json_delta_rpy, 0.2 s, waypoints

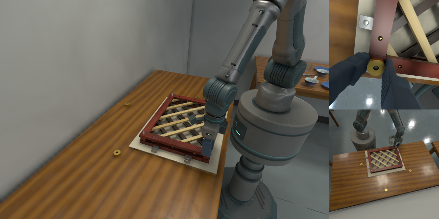R 394 252 74, -4 -9 -100, -47 -88 10, 27. Base. Camera 585 742 576, -3 -83 -56, -100 3 2

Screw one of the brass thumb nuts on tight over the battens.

{"arm": {"position": {"x": -5.9, "y": 10.6, "z": -0.4}, "rotation": {"roll": -0.2, "pitch": -0.5, "yaw": -50.7}, "grip": 0.18}, "base": {"forward": 0.0, "left": 0.1, "turn_left": 0.0}}
